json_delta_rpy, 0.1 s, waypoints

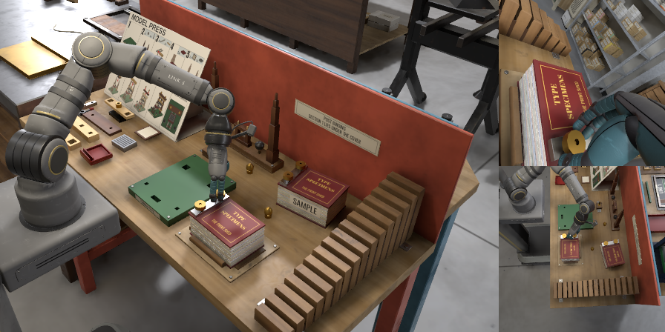R 374 -239 982, 0 0 -100, -77 -63 0, 30, tips 13 17 105, 18 60 105, 3 60 105. Base. Camera -235 -949 1765, 56 57 -60, 72 -69 3

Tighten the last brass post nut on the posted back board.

{"arm": {"position": {"x": -0.3, "y": 0.4, "z": 0.4}, "rotation": {"roll": -0.1, "pitch": 0.0, "yaw": 53.7}, "grip": 0.39, "thumb": {"thumb_x": -0.1, "thumb_y": -0.6, "thumb_z": 0.0}, "index": {"index_x": -1.0, "index_y": 1.3, "index_z": 0.0}, "middle": {"middle_x": 0.0, "middle_y": 1.6, "middle_z": 0.0}}, "base": {"forward": 0.0, "left": -0.1, "turn_left": 0.0}}
